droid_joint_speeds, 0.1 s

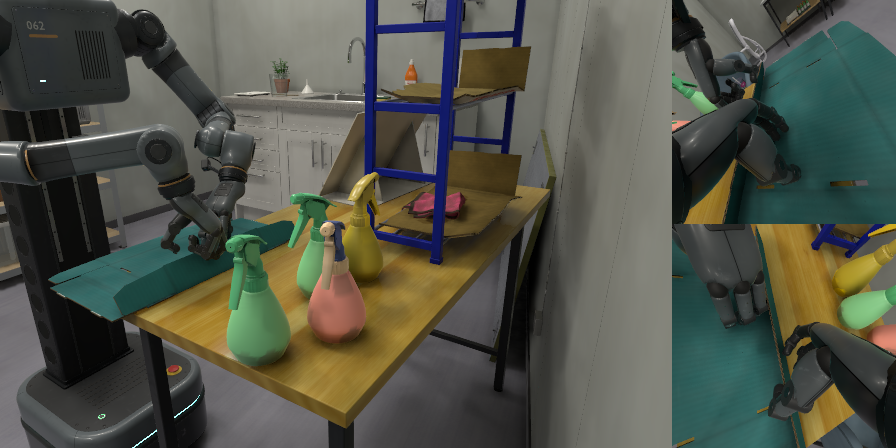R joints 31 21 -41 88 35 -82 3, 543 -71 45, -28 -26 -93, 67 64 -38, 29, tips 17 15 108, 27 77 109, 6 44 75, -13 40 66. L joints 15 36 -42 106 52 -58 -27, 476 65 19, 1 0 -100, -34 94 0, 53, tips 17 -12 124, 27 -84 124, 6 -80 124, -16 -82 121. Torso joints 680. Base. Camera 1250 -613 413, -53 78 -34, 83 56 -1

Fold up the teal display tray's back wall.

[0.42, -0.03, 0.15, -0.50, 0.25, 0.01, -0.27, 0.69, 0.000, 0.000, 0.000, 0.002, 0.014, 0.002, 0.000, 0.000, 0.000, 0.000, 0.000, 0.000, 0.01, -0.01, -0.01, 0.01, -0.01, -0.03, 0.03, 0.61, -0.001, 0.017, -0.001, 0.000, 0.000, 0.000, 0.000, 0.010, 0.002, 0.000, 0.000, 0.000, 0.000, 0.000, 0.000, 0.00]
